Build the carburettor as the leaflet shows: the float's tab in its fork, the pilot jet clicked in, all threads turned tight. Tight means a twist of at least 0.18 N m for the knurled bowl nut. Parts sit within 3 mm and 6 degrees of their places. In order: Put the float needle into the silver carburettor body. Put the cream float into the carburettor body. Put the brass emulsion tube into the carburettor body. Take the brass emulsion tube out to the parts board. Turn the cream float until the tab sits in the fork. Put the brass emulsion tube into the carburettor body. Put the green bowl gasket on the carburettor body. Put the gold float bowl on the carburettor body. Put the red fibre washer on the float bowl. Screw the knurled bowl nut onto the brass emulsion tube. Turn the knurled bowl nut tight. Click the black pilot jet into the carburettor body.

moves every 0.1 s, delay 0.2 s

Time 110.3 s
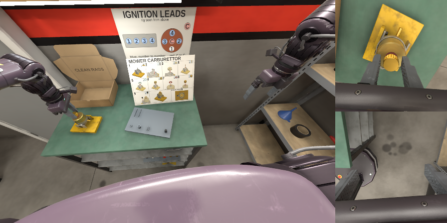C556 R598596332500600500598500519110e610507260 L372630329500600500534500406034e379536259

L501500498500445500500
L501499498500445500500
L500499499500445500500
L500499499500445500500
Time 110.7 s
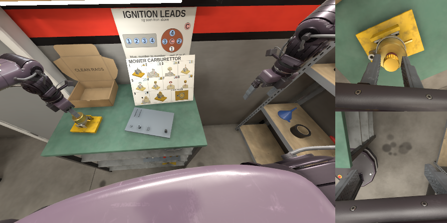C556 R598596332500600500598500519110e610507260 L372631329500600500591500459034e378540258

L500500499500445500500e501502502
L500500499500445500500
L500499499500445500500e502502504
L500499498500445500500e502498503
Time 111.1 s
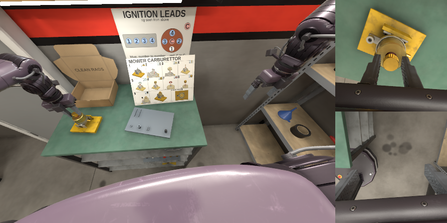C556 R598596332500600500598500519110e610507260 L372631329501600500592500540034e377543257

L500499499500445501500
L501499499500445500500e502499503
L500500499500445500500
L500499499500445500500e502501504
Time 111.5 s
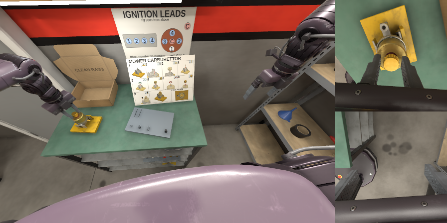C556 R598596332500600500598500519110e610507260 L372630329500600500532500595034e377543258

L500500498500445500500e502498503
L500499499500445500500
L501499499500445500500e502499503
L500500498500444500500
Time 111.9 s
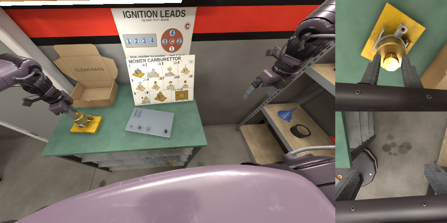C556 R598596332500600500598500519110e610507260 L371631329500600500451500587034e377542257

L500499499500445500500e502499503
L500500498500445500500
L501498499500445500500e502502504
L500499498500445500500e502499503
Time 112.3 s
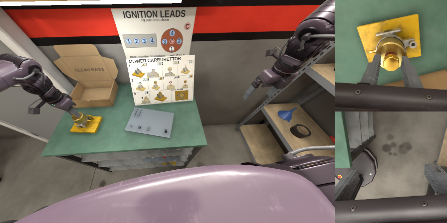C556 R598596332500600500598500519110e610508260 L371631329500600500402500522034e377542257

L500499499500445500500
L500500499500445500500e501503502
L500500498500457500500
L500499499500479500500
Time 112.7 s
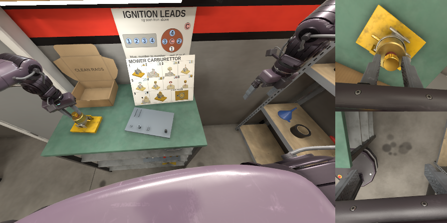C556 R598596332500600500598500519110e610507260 L372630329500600500418500442034e377543258

hold
hold
L501499498501501500466
hold
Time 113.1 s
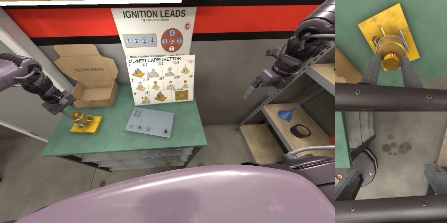C556 R598596332500600500598500519110e610507260 L371630329500600499447499415034e377544258

L500499499500500500500
hold
hold
L500500499
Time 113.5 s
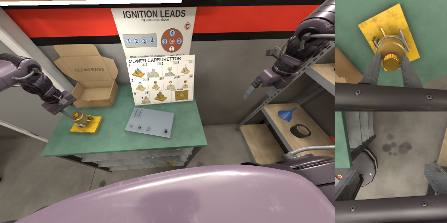C556 R598596332500600500598500519110e610507260 L372630329500600500447500416027e377544257

L500500499500513500500
L500500499500535500500
L500500499500550500500
L500500499500554500500e504493505
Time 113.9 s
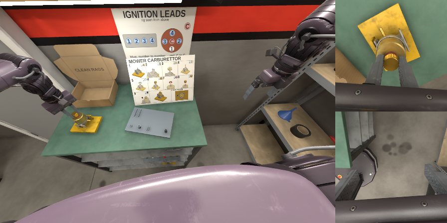C556 R598596333500600500598500519110e610507260 L372630329500600500440500420025e377543258

L500500499500555500500
L500500499500555500500
L500500499500555500500e504493505
L500500499500555500500
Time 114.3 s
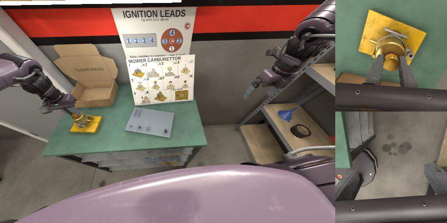C556 R598596333500600500598500519110e610507260 L371630329500600500400500496025e377540258

L500500499500555500500
L500500499500555500500
L500500499500555500500
L501500499500556500500
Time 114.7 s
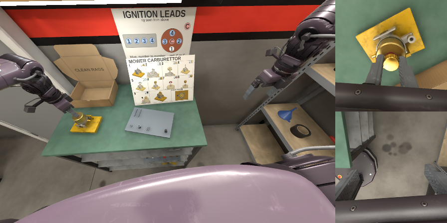C556 R598596333500600500598500519110e610507260 L371630329500600500423500564025e378538258

L501500499500555500500e502501504
L501500499500555500500
L500500499500555500500e501502502
L500500499500555500500
